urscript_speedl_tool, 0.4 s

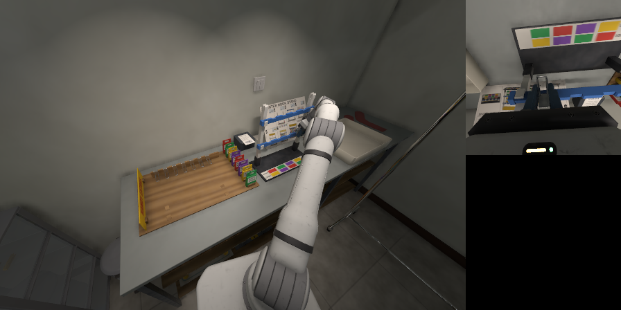R 407 526 786, -15 94 29, -88 0 -47, 19. Base. Head -14 41. Camera 715, 0 66 75, 100 0 0

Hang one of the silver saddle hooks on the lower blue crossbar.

speedl(in_tool([0.007, -0.001, 0.023, 0.00, 0.00, 0.00]), a=5)
rq_move(255)
set_base([0.000, 0.000, 0.000])
set_head([0.00, 0.00])
